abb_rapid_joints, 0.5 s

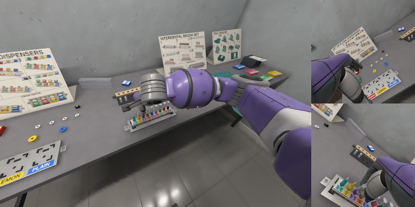R joints 99 46 -74 128 39 -91 75, 495 -115 80, 2 -2 -100, 100 0 2, 0, tips 15 36 125, 16 58 125, 7 43 67, -10 41 60. L joints 122 93 -46 125 96 -95 33, 379 358 322, 0 0 -100, -100 0 0, 96, tips 15 12 123, 21 -106 124, 4 -106 125, -13 -107 122. Torso joints 337. Base. Head -25 45. Camera 185 -35 440, 64 -31 -70, -43 -90 0
T_ROB_R: MoveAbsJ [99.5,46.3,-73.9,127.9,39.3,-91.0,74.8], vmax, fine, tool0;
T_ROB_R: g_MoveTo 0.0;
T_ROB_R: Set_thumb [15.5,35.8,124.5];
T_ROB_R: Set_index [15.9,58.1,125.3];
T_ROB_R: Set_middle [6.5,43.5,67.4];
T_ROB_R: Set_ring [-9.7,41.0,60.2];
T_ROB_L: MoveAbsJ [122.4,93.0,-45.7,125.0,95.6,-94.8,33.0], vmax, fine, tool0;
T_ROB_L: g_MoveTo 96.0;
T_ROB_L: Set_thumb [15.1,12.0,123.1];
T_ROB_L: Set_index [21.1,-105.7,124.2];
T_ROB_L: Set_middle [4.0,-106.2,125.3];
T_ROB_L: Set_ring [-12.5,-106.9,121.5];
Set_torso [337.4];
Set_base [0.0,0.0,0.0];
Set_head [-25.5,44.6];

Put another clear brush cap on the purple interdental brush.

T_ROB_R: MoveAbsJ [100.2,46.2,-73.2,128.2,40.5,-91.8,74.6], vmax, fine, tool0;
T_ROB_R: g_MoveTo 3.7;
T_ROB_R: Set_thumb [15.4,34.0,124.5];
T_ROB_R: Set_index [15.8,59.9,125.2];
T_ROB_R: Set_middle [6.5,43.5,67.5];
T_ROB_R: Set_ring [-9.7,40.9,60.3];
Set_base [0.0,-0.2,0.0];
Set_head [-25.4,44.5];
